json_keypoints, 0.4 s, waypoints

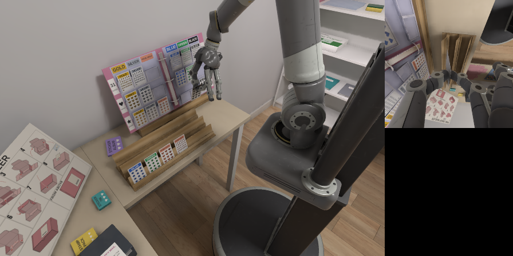R 505 -64 1005, 14 36 -92, -98 20 -7, 0, tips 0 -11 175, 30 106 171, 0 8 178, -30 110 169. Base. Camera 8 639 1558, 44 -58 -68, -81 -59 -3
{"arm": {"points": [488.9, -106.5, 1116.2, 514.9, -65.7, 1005.9, 495.4, -61.7, 1004.6], "thumb": [0.0, -11.3, 175.5], "index": [30.3, 105.6, 170.8], "middle": [0.0, 8.3, 178.1], "ring": [-30.3, 110.2, 168.7]}, "base": [0.0, 0.0, 0.000]}

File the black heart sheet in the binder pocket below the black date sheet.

{"arm": {"points": [524.7, -189.8, 1147.2, 552.5, -149.3, 1037.2, 532.7, -145.6, 1035.5], "thumb": [0.0, -8.0, 174.0], "index": [30.3, 104.9, 171.2], "middle": [0.0, 1.8, 174.9], "ring": [-30.3, 113.8, 166.1]}, "base": [-0.1, 0.0, 0.000]}
